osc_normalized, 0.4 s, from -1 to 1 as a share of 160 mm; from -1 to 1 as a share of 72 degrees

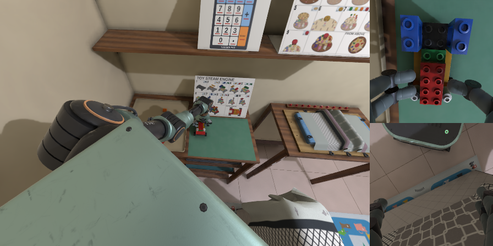R 103 -331 688, 0 0 -100, 97 26 0, 126, tips 0 -75 146, 12 74 147, -12 74 147. L 561 334 874, 1 2 -100, 66 -76 -1, 40, tips 0 29 129, 12 -28 130, -12 -27 130. Base. Head 44 56. Camera 104 49 1685, 40 39 -83, 69 -72 0

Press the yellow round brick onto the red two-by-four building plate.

[0.000, 0.000, 0.000, 0.000, 0.000, 0.000, -1.00, 0.000, 0.000, 0.000, 0.000, 0.000, 0.000, 0.000, 0.000, 0.000, 0.002, 0.006, 0.278, 0.000, 0.000, 0.000, 0.38, 0.000, 0.000, 0.000, 0.000, 0.000, 0.000, 0.000, 0.000, 0.000, 0.000, 0.000, 0.000, 0.000, 0.000]
